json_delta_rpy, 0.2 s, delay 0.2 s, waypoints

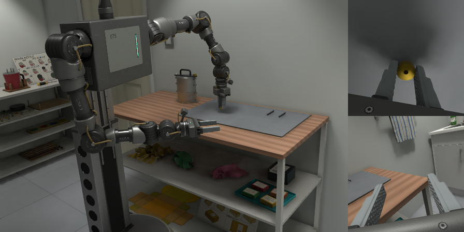R 476 137 932, 80 61 0, 61 -80 0, 64. L 259 654 844, 0 0 -100, 88 -47 0, 26. Base. Camera 1097 -1074 1438, -54 78 -32, 83 55 -7

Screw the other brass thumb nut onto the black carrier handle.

{"right": {"position": {"x": 0.1, "y": -0.1, "z": -0.1}, "rotation": {"roll": 0.4, "pitch": 0.6, "yaw": 0.3}}, "left": {"position": {"x": -48.6, "y": 19.4, "z": 47.4}, "rotation": {"roll": 0.0, "pitch": -0.2, "yaw": 29.3}, "grip": 0.10}, "base": {"forward": -0.7, "left": 0.0, "turn_left": 0.1}}
